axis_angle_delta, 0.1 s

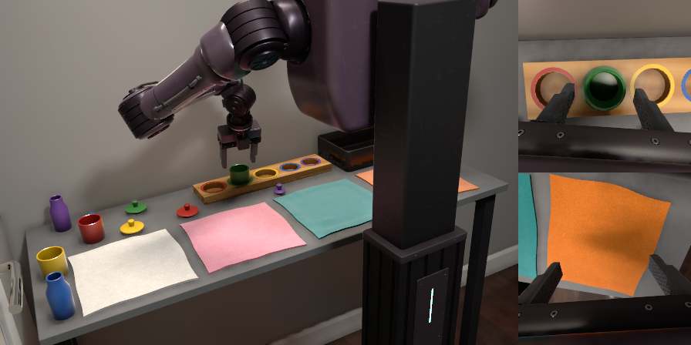R 260 -342 154, 0 5 -100, 22 -97 -5, 110. L 481 101 89, 35 -5 -94, -14 -99 1, 74. Base. Camera -757 625 646, 83 -39 -41, -45 -89 -7

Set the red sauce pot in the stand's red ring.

right position: 0.0 0.0 0.0; rotation: -0.97 -0.25 0.08 0.1
left position: -0.7 3.1 2.3; rotation: 0.04 0.03 1.00 2.0
base: 0.0 0.0 0.0
